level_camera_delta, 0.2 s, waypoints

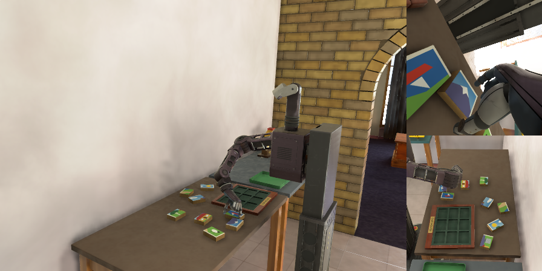R 163 713 1486, -21 92 -34, 86 1 -51, 47, tips 12 -1 105, 12 80 105, 5 37 62, -9 34 56, -18 33 50. Base. Camera 767, 1 21 98, 100 -3 0

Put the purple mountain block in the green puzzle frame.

R515502494500499499499t500500500i500500500m500500500l500500500 B500500500
